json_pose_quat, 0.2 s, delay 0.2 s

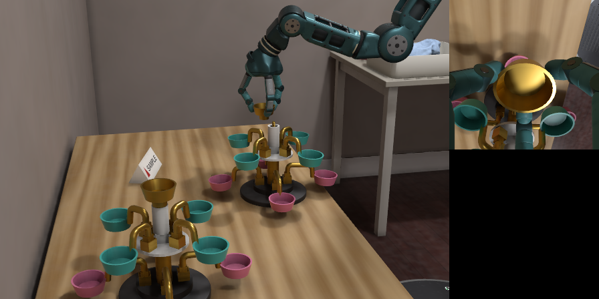R 570 -42 171, 0 -1 -100, -92 38 0, 47, tips 0 -31 151, 28 16 152, -28 16 152. Base. Camera 779 1456 598, -6 -94 -34, -100 7 -2
{"arm": {"position": [0.570, -0.042, 0.171], "rotation": [0.003, 0.556, -0.831, 0.002], "gripper": 0.047, "thumb": [0.000, -0.031, 0.151], "index": [0.028, 0.016, 0.152], "middle": [-0.028, 0.016, 0.152]}, "base": [0.000, 0.000, 0.000]}

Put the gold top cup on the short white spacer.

{"arm": {"position": [0.574, 0.062, 0.218], "rotation": [0.001, 0.646, -0.764, 0.002], "gripper": 0.032, "thumb": [0.000, -0.017, 0.147], "index": [0.010, 0.006, 0.144], "middle": [-0.010, 0.006, 0.144]}}
